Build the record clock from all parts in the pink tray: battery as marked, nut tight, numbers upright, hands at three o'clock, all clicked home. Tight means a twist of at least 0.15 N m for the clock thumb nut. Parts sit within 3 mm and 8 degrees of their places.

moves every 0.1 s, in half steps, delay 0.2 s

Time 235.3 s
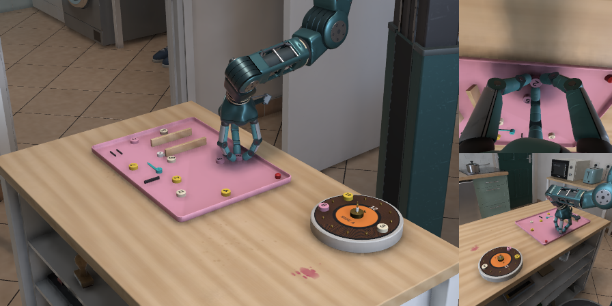C526 R501707670500600500516500401019t500483652i515509652m485509652e554636693

R502504501
R503492502498500503500
R503470502486506522500
R506448502475516541500
R509440504466542542500
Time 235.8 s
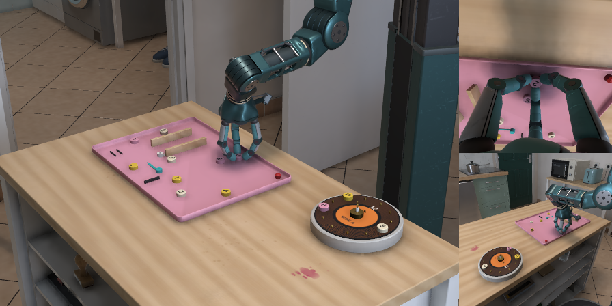C526 R501705670494600497515497401019t500483652i515509652m484509652e558637696

R510442503459568532500
R511448495452578522500i496498498
R512454487447578515500
R519460477442576505500
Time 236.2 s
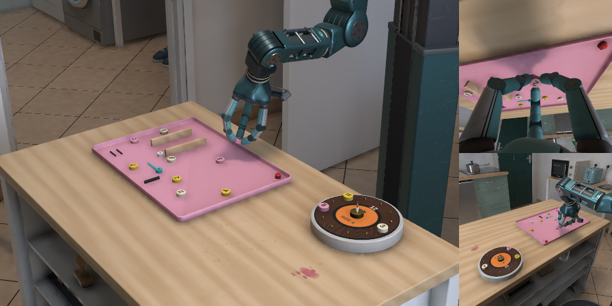C526 R503693669465591479479471407019t500483652i515509652m484509652e570639707

R531466468442576492500
R540478460443574476500
R544490453447572464500
R546498444453570453500
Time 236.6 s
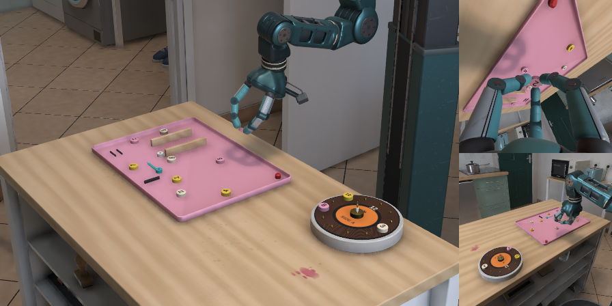C526 R507686664453582468441444442019t500483652i515509652m484509652e575639711

R547504440462570447500
R547506436479570440500
R549508434499568434500
R552510429517568433500
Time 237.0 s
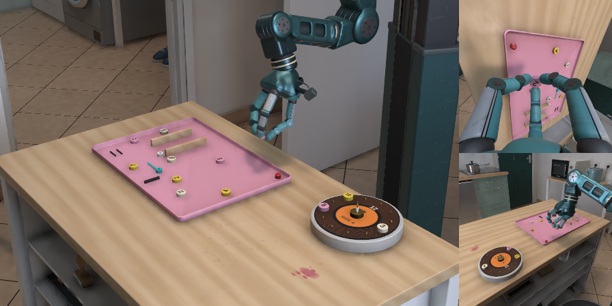C526 R518686651466588466407464502019t500483652i515509652m484509652e574639710

R557512423529568440500
R567512413532568454500
R577508405527568470500
R588504401516564485500
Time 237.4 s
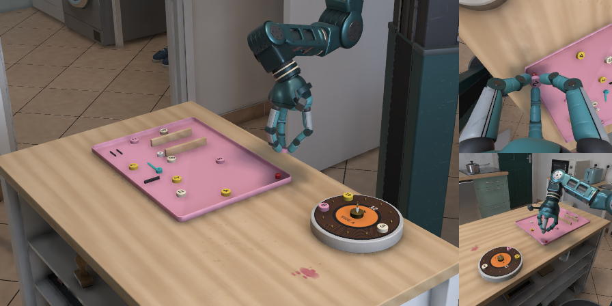C526 R531688637494600492411498546019t500483652i515509652m484509652e562638698

R594502395505554494500
R595502394498542499500
R592500392497530500500
R591500390497518500500
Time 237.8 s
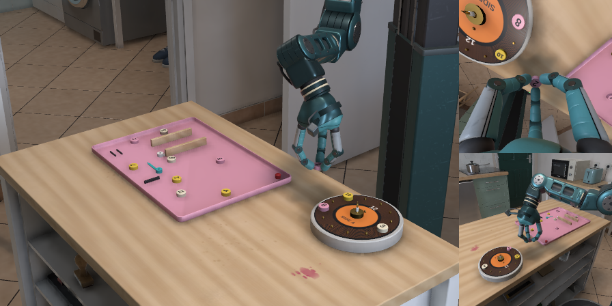C526 R549689616500600501435500576019t500483652i515509652m484509652e563637690

R591500390
R592502392499498502500
R589508396499492502500
R567536423497490500500
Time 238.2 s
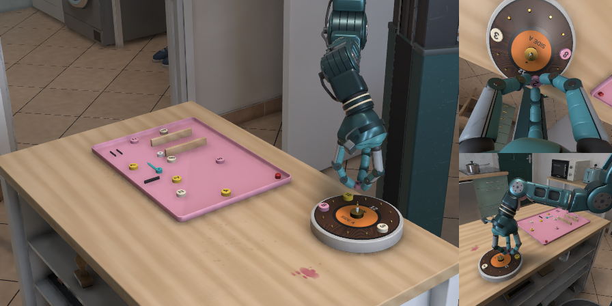C526 R566689597501600501441500581019t500483652i515509652m484509652e565634679

R539560454497492500500
R515550483
R502520494
hold
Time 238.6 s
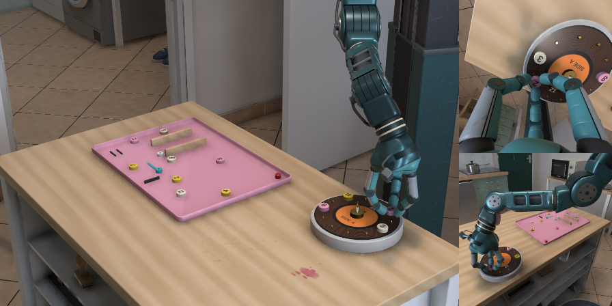C526 R578698583500600501437500578019t500483652i515509652m484509652e569625661

hold
R498504499499502502500
R498508496
R500512497500502500500
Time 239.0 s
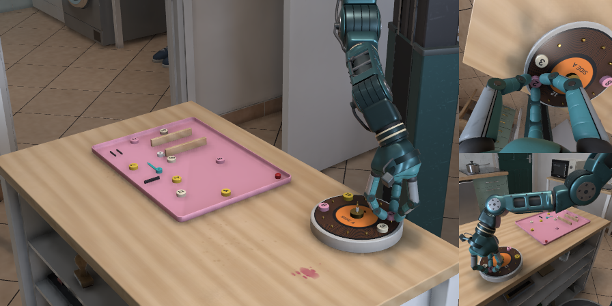C526 R578698583500600500437500578019t500483652i515509652m484509652e569625661

R501512498
R500508500
hold
hold
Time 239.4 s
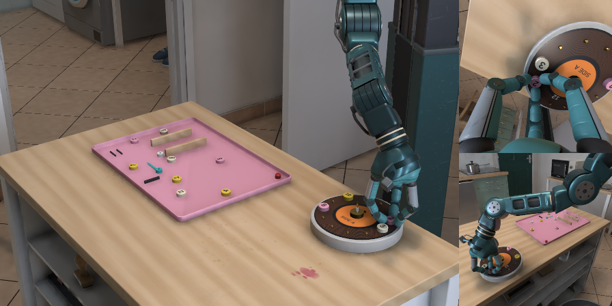C526 R578700583500600500438500578019t500483652i515509652m484509652e569625660

Rt500502499i498499499m502499499
R500500500t500501500i500500501m500500501
R500498500t500499500i501500500m499501500
R500496500t500498500i501501500m499501500
R500488500t500497499i502501499m498501499
R497474500500502500500t500497500i503502500m497502500
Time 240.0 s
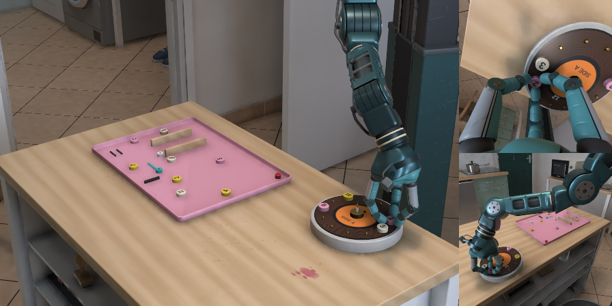C526 R578700583500600500438500578020t500482652i516509653m483510653e569625660

R489454505500508500500t500491500i508504500m492504500
R475442511500516500500i508504500
R434454526500528500500t500493500
R395476542500536500500
